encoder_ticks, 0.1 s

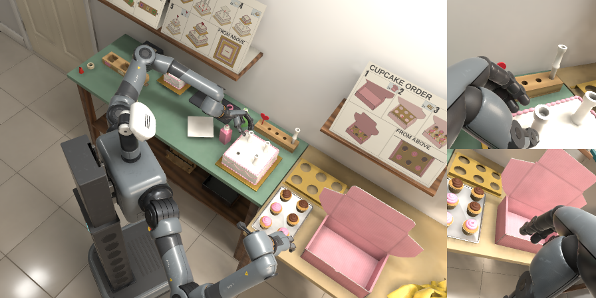R joints -20 68 71 104 -95 106 170, 330 -510 318, 0 0 -100, 100 0 0, 96, tips 17 -13 122, 29 106 123, 6 107 125, -18 107 121. L joints 93 71 -97 105 -126 28 -63, 625 65 139, 22 -67 -71, -95 -31 0, 32, tips 17 -22 124, 26 -71 125, 6 -71 125, -13 -40 66. Torso joints 574. Base. Camera -193 -824 1632, 36 46 -81, 86 -50 10
1825,2820,2855,3230,969,3255,3980,96,17,-13,122,29,106,123,6,107,125,-18,107,121,3106,2850,950,3245,616,2362,1332,32,17,-22,124,26,-71,125,6,-71,125,-13,-40,66,574,0,0,2048

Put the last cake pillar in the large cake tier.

1825,2820,2853,3228,969,3254,3979,96,17,-13,122,29,106,124,6,107,125,-18,107,121,3128,2865,910,3213,667,2336,1292,33,17,-21,124,26,-71,125,6,-72,125,-13,-40,66,574,0,0,2048
